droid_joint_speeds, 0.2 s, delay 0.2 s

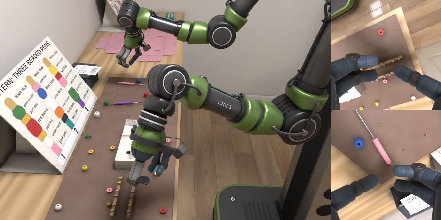R joints 2 26 80 -31 -108 -67, 649 -278 99, 27 9 -96, 48 85 21, 20, tips 0 -19 129, 12 18 130, -12 18 130. L joints 14 4 116 -28 -90 -141, 488 372 135, 0 0 -100, 50 87 0, 20, tips 0 19 129, 12 -18 130, -12 -18 130. Torso joints 650. Base. Camera 423 858 666, 5 -82 -57, -100 -6 0

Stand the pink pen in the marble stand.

[-0.06, 0.06, -0.31, -0.11, 0.21, -0.12, 0.84, 0.000, 0.000, 0.000, 0.000, 0.000, 0.000, 0.000, 0.000, 0.000, 0.00, 0.00, 0.01, 0.00, 0.00, 0.00, 0.84, 0.000, 0.000, 0.000, 0.000, 0.000, 0.000, 0.000, 0.000, 0.000, 0.000, 0.000, 0.000, 0.00]
